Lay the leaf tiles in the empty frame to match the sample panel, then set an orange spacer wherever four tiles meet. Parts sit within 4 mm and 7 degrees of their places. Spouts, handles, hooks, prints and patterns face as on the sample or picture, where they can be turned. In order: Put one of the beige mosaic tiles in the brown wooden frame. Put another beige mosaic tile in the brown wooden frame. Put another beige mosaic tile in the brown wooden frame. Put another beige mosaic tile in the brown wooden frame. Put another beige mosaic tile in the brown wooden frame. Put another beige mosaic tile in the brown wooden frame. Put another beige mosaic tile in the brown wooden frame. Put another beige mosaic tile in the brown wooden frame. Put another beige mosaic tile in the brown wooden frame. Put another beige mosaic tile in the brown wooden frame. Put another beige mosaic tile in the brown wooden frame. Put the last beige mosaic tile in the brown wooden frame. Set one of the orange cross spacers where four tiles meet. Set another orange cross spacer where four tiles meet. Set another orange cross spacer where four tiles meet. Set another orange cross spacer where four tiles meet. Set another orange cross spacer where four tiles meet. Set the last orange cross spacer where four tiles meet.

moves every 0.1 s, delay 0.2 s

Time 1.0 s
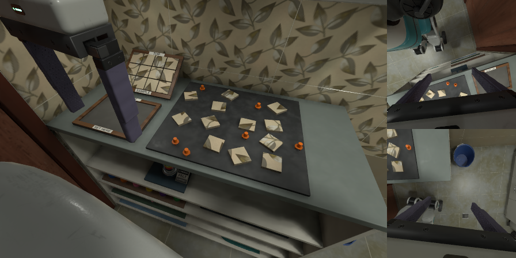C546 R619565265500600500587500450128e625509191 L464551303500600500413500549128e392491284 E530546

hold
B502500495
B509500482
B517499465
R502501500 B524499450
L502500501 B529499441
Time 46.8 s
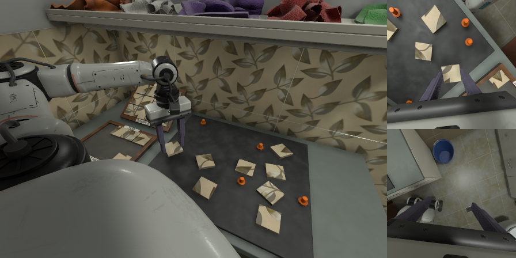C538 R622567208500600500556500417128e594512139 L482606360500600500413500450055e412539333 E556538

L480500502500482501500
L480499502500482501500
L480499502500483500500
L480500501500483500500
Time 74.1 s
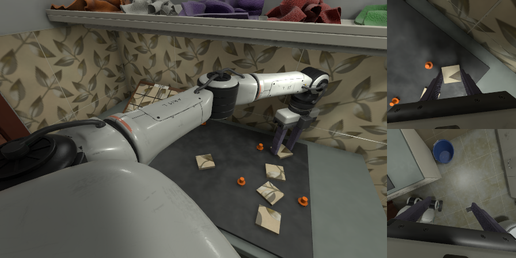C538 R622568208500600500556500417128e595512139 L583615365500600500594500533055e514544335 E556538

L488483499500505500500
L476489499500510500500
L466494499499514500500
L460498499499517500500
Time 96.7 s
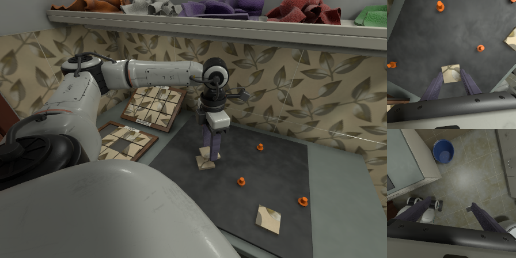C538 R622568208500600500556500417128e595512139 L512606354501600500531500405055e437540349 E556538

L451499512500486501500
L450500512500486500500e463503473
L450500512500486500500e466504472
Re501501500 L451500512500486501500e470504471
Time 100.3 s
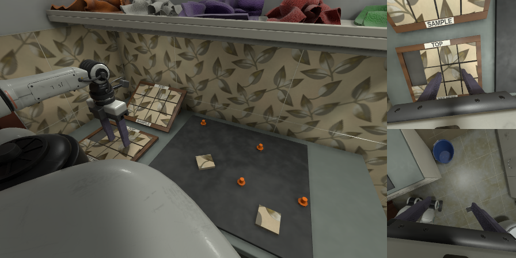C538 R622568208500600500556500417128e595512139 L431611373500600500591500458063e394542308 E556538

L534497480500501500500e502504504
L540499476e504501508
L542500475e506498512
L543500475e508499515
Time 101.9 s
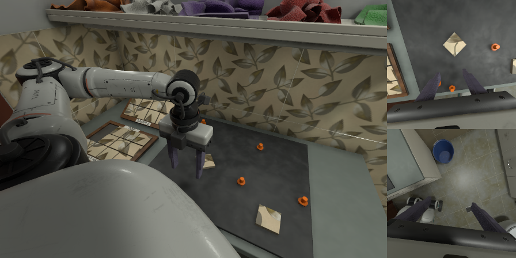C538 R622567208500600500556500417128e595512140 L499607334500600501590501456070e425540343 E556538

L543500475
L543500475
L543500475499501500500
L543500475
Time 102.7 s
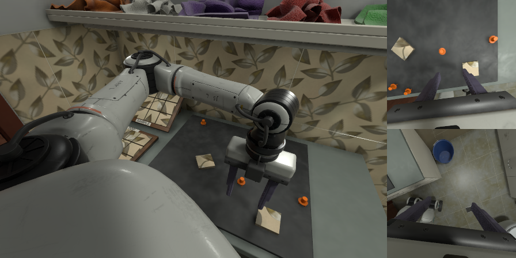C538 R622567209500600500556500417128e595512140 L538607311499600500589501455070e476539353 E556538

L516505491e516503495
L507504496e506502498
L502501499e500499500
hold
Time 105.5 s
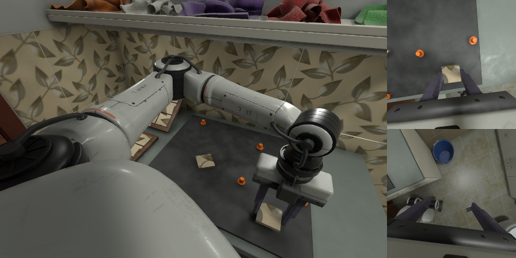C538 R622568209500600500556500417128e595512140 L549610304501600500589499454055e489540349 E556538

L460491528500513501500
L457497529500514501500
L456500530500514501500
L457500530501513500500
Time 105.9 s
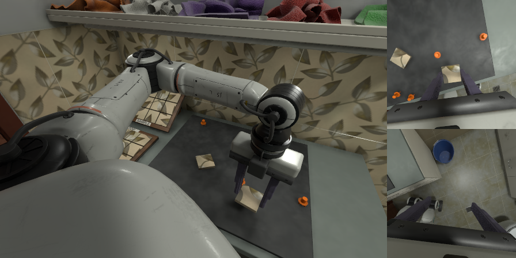C538 R622568208500600500556500417128e595512139 L536604314501600500581499441055e471538353 E556538

L457500530501513500500
L457500530500514501500
L457500530500514501500
L457500530500514501500
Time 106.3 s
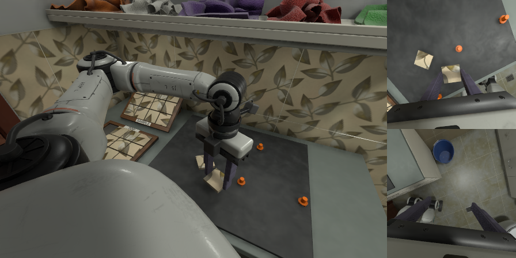C538 R622568208500600500556500417128e595512139 L516604327501600500567499425055e444539351 E556538

L456500530500514501500
L456500530501514500500
Re500500500 L457500530501514500500e463504472
L457500530500514501500e470507473
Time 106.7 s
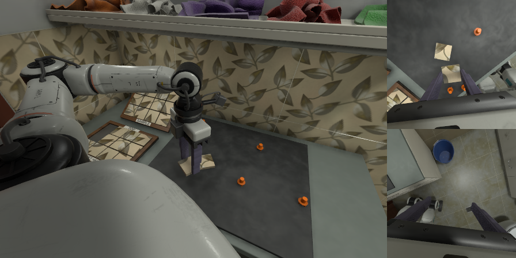C538 R622568208500600500556500417128e595512139 L497604341501600499549499413055e421540340 E556538

L457500530500514501500e475505475
L457500530501514501500
L457499530501515501500
L457499530500515500500
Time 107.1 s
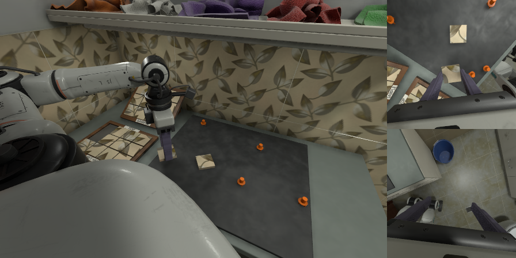C538 R622568208500600500556500417128e595512139 L477605354501600499529499404055e406542328 E556538

L457500530500514500500
L457500530501514501500e492502488
L457500530501514501500e496503494
L457500530500514501500e498501497
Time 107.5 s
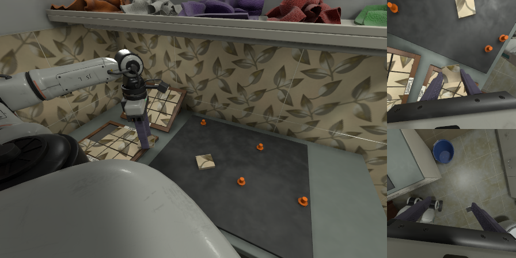C538 R622568208500600500556500417128e595512139 L458605367501600499508499400055e400541319 E556538

L457500530501514501500e500499500
L458499531501514500500e502498503
L457500531501515500500e504498507
L458502530501515501500e506498509
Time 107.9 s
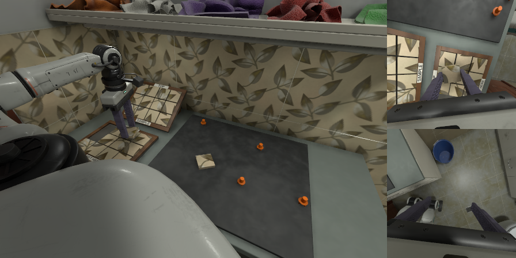C538 R622567208500600500556500417128e595512139 L438604380501600499487499401055e399542317 E556538

L460507529501513501500e508499511
L464511527501512501500e510499513
L473513520501509501500e509501512
L484512512501506501500
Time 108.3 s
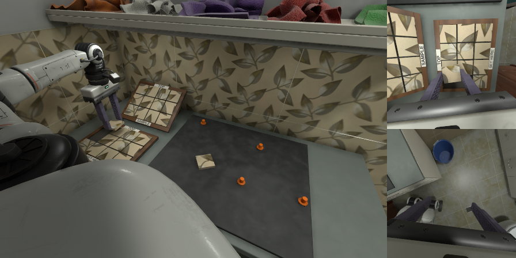C538 R622567208500600500556500417128e595512139 L419606393501600499466499406055e401541321 E556538

L494507506
L499502502
hold
hold
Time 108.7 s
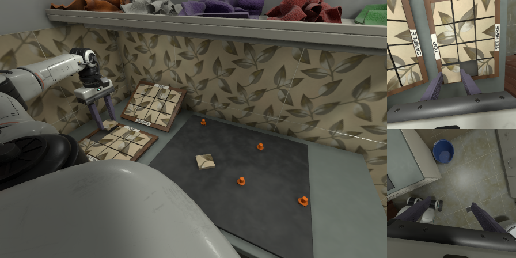C538 R622567208500600500556500417128e595512139 L410611399500600499457500410055e404541325 E556538

L501504499
L501508499
L500509499
L500507500
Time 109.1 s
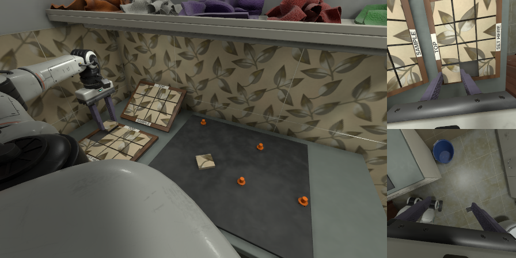C538 R622567208500600500556500417128e595512140 L411612399500600500457500410055e404541325 E556538

L500505501
L500503501
L500502501
L500501501500500500515
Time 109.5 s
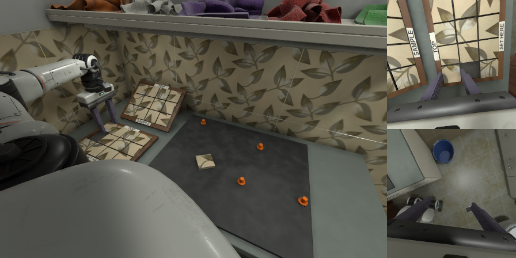C538 R622567208500600500556500417128e595512140 L411615399500600500457500410055e404542325 E556538

hold
L500500500
hold
hold
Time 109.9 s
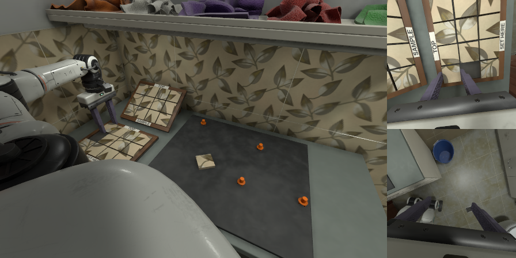C538 R622567209500600500556500417128e595512140 L411615399500600499457500410058e404542325 E556538

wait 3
L500492500
L501485500
L506483497500499500500
L514484493500497500500
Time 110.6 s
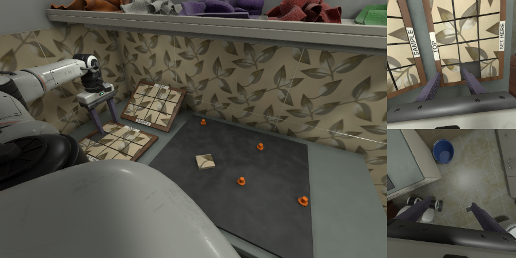C538 R622567208500600500556500417128e595512139 L411614399500600500457500410070e404542325 E556538

L526488487500495500500e495501494
L538493482499493500500e495503493
L545498479500492500500e496502495
L547500477500491500500e498502497
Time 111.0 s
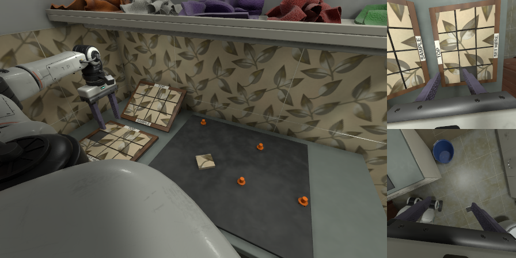C538 R622567208500600500556500417128e595512140 L417607396500600500461500408070e402541323 E556538

L548500477499491499500
L549500478499491499500
L549501477499491499500
L549500477500491499500
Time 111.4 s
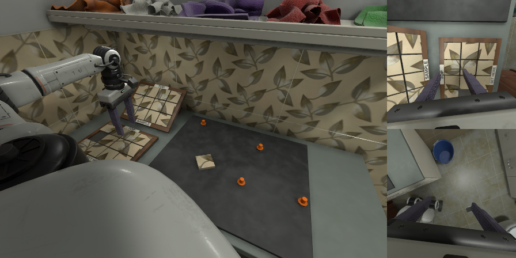C538 R622568209500600500556500417128e595512140 L438607387500600500474500403070e401542321 E556538

L548500477500491499500e510501512
L548500477500491499500e513502515
L548500478499491500500e517501518
L548500478499491500500
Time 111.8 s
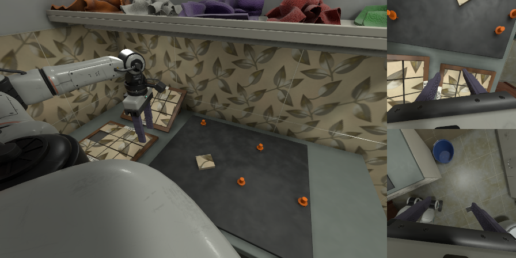C538 R622568208500600500556500417128e595512140 L460607377500600500487500401070e405541325 E556538

L548500477500491499500
L548500477500491499500
L549500477500491499500
L549501478500491499500
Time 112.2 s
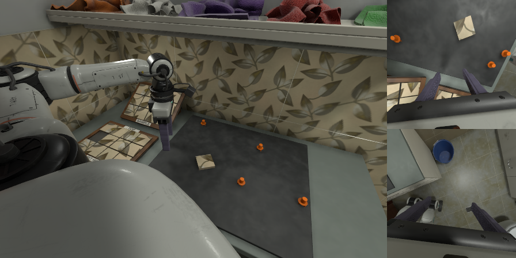C538 R622568209500600500556500417128e595512139 L481607366500600500501500400070e413541334 E556538

L546503479500491500500
L541505480499492500500
L530506486499494499500
L518505491500497499500
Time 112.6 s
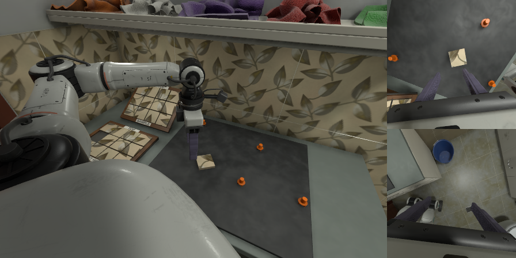C538 R622568208500600500556500417128e595512139 L503608357499600500515501401070e429540345 E556538

L508503496
L502501499500499499500
hold
hold
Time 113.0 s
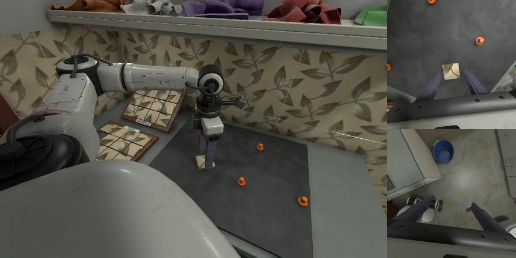C538 R622568209500600500556500417128e595512139 L512610352500600500521500402070e437540349 E556538

L500506501500501500500
L500511501
L499511500500501500500
L499509500
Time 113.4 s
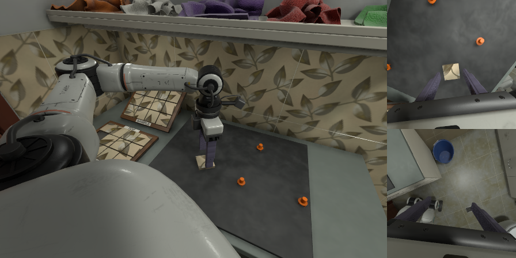C538 R622568209500600500556500417128e595512140 L512611352500600500521500402070e437540348 E556538

L500506500
L501503500500500500479
L500502500
hold
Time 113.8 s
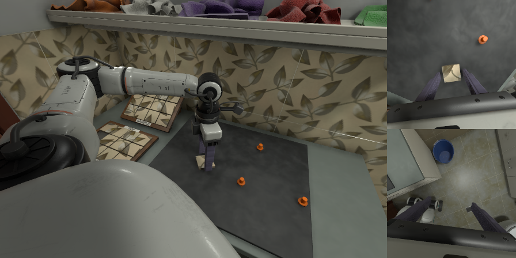C538 R622568208500600500556500417128e595512139 L512615352500600500520500402070e437541348 E556538

hold
hold
hold
hold
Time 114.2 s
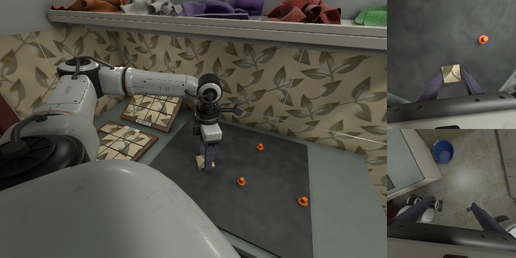C538 R622568208500600500556500417128e595512139 L512615352500600500520500402055e437541348 E556538

L500500500500500500492
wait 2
L500492500
L500485500
L497482501500498500500
L492482503500495500500
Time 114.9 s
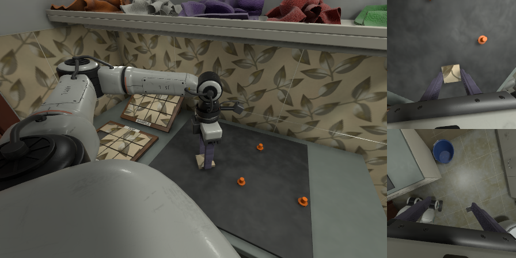C538 R622568208500600500556500417128e595512139 L512613352500600500520500402055e437541348 E556538

L485484505500490500500
L478486506500485500500
L474492508500483500500
L473498509500482501500
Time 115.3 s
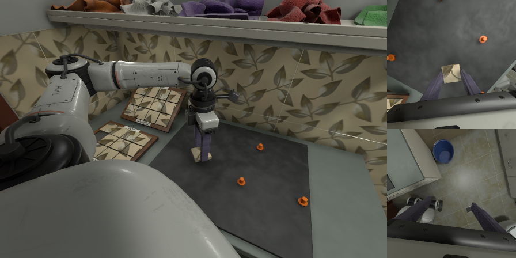C538 R622568208500600500556500417128e595512139 L507606354501600500531500405055e433540347 E556538

L472500509500482501500
L472500509500482500500
L472500508500481500500e479503486
L473500508500481501500e481504486
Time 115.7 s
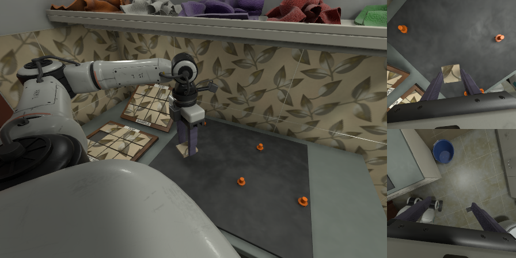C538 R622568208500600500556500417128e595512139 L494604358500600500556500417055e422540341 E556538

Re501501500 L473499509500482501500e482504486
L473499509500482500500
L473500509500482500500
L472501509500482501500
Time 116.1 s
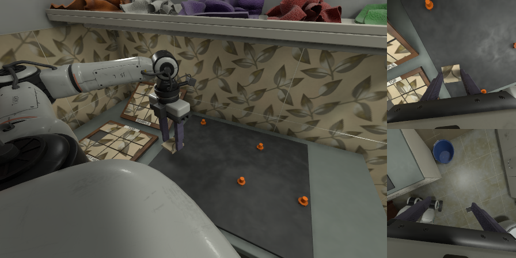C538 R622567209500600500556500417128e595513140 L482604361500600500578500437055e413541334 E556538

L472500509500482501500
L472499509500482500500
L472499508501482500500
L473500508501481500500
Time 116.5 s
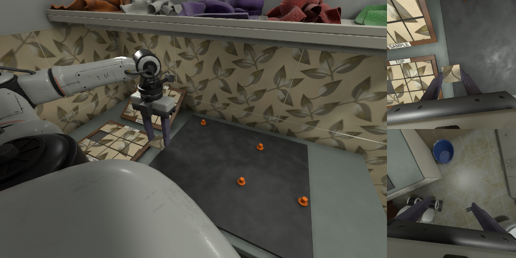C538 R622568208500600500556500417128e595513139 L470604365500600500592500461055e406542328 E556538

L473500509500481500500e491505487
L472500509500482501500e492503489
L472500509500482501500e491501487
L473500509500482500500
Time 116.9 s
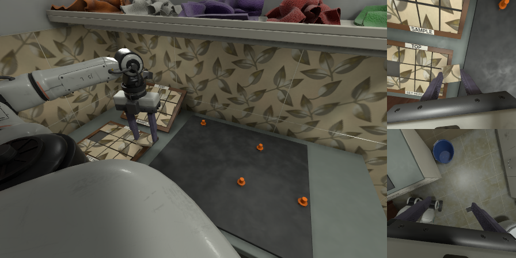C538 R622568208500600500556500417128e595513139 L457604369501600500599499490055e401543321 E556538

L473500509500482500500
L472500508500482501500
L472499509501482500500
L473500509501482500500
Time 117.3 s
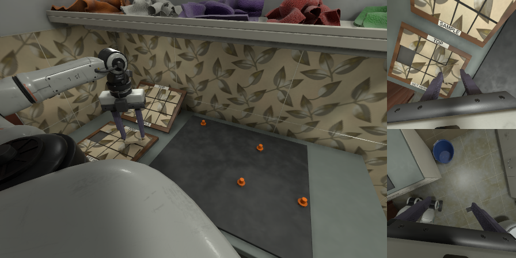C538 R622568208500600500556500417128e595513139 L445605373500600500598500518055e398543316 E556538

L473500509500482500500e497504494
L473500509500482500500
L472500508500481501500
L472499508500481501500
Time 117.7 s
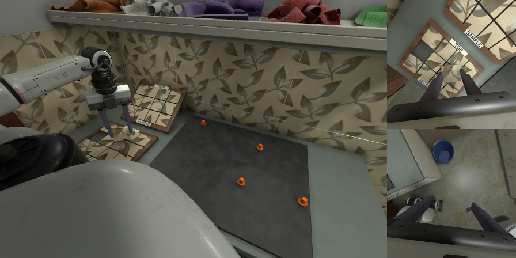C538 R622568208500600500556500417128e595513139 L433605377501600500589499545055e396543312 E556538

L473499509500482500500
L473501509501482500500
L472505509501482501500
L472508509500482501500e501504502
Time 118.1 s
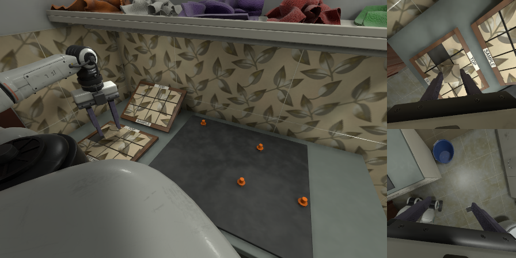C538 R622568208500600500556500417128e595513139 L420605381501600500573500569055e395543310 E556538

L474508508500483500500
L477507507500484500500
L483508505500488501500
L490510504501493501500
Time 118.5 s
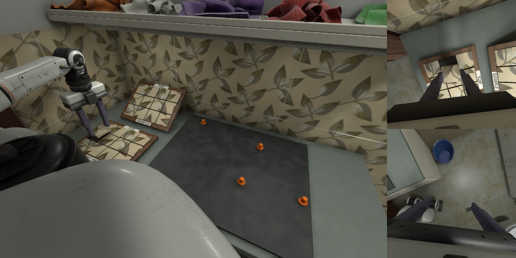C538 R622567208500600500556500417128e595513139 L408607384500600500551500586055e395544310 E556538

L496507502
hold
hold
L500503500
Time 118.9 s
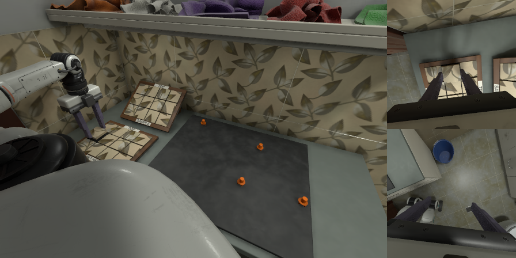C538 R622567209500600500556500417128e595512139 L404611386500600501543500590055e395544311 E556538

L501507499
L501508499
L500506500
L499503501500500499500
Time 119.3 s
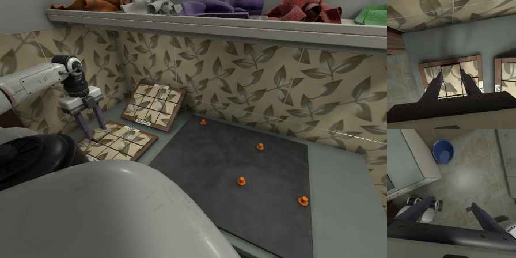C538 R622567208500600500556500417128e595512139 L404613385499600501543500590055e395544310 E556538

hold
L500501500
L500501500499500500510
L500501500500500500508
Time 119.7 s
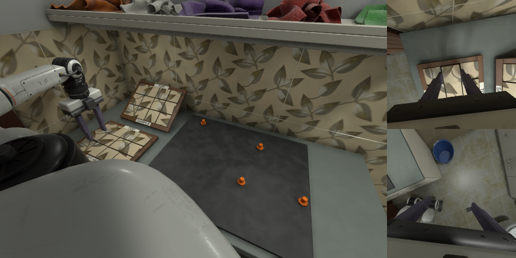C538 R622567208500600500556500417128e595512139 L404614386500600501543499590055e395544311 E556538

hold
hold
hold
hold
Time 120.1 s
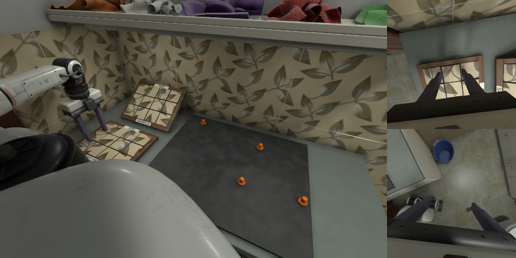C538 R622567209500600500556500417128e595513140 L404614386500600501543499590063e395544311 E556538

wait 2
L500492500
L501484499499500500469
L505482496499501500500e500499500
L511484492500503499500
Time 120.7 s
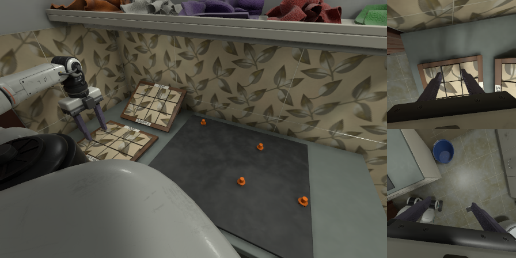C538 R622567208500600500556500417128e595513139 L404612386500600500543499590063e395544311 E556538

L522487484499504498500
L531489476498506497500
L537493473498507497500e495502489
L540498471498507497500e496506490
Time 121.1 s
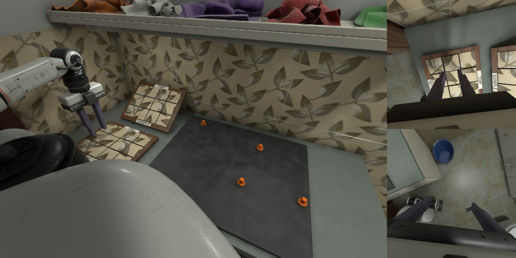C538 R622568208500600500556500417128e595513139 L412606380502600499548500588032e394544308 E556538

L541500470497507496500e497506492
L540501470497507496500e498504494
L540501470497508496500e499502497
L541500470497508496500e501502501
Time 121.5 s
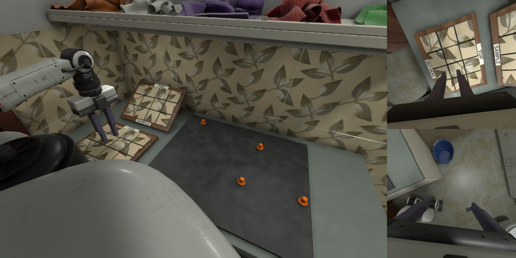C538 R622567209500600500556500417128e595512140 L429604368506600496557500582032e392545303 E556538

L541500470497507497500e501504502
L541500470497507497500e502503505
L540500470496508496500e503501508
L540500470496508496500e505502511
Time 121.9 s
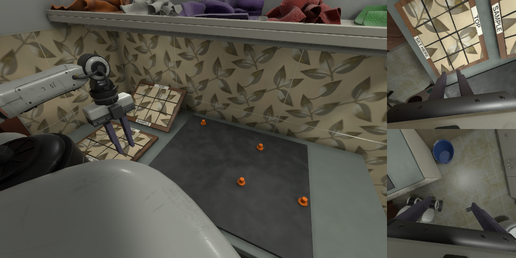C538 R622568209500600500556500417128e595513140 L447605354510599492566500575032e392546303 E556538

L540501470497507497500e506499514
L539502470497507497500e508498517
L537504472496507497500e509500519
L534506475496507497500e512500521
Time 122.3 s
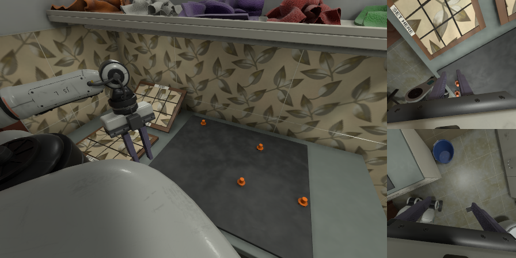C538 R622568208500600500556500417128e595512139 L465605341513598486575500567032e394546308 E556538

L525507481498505498500
L515507488499502499500
L507505495499501499500
hold
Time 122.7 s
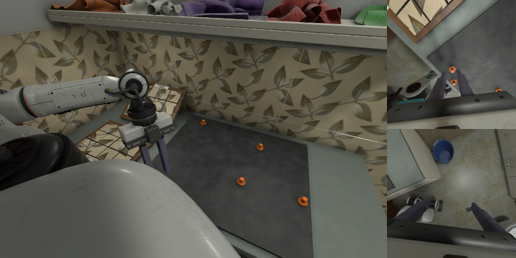C538 R622568209500600500556500417128e595513139 L478607331514597481580500560032e398546316 E556538

hold
hold
L500502501500497500500
L501505502500494500500
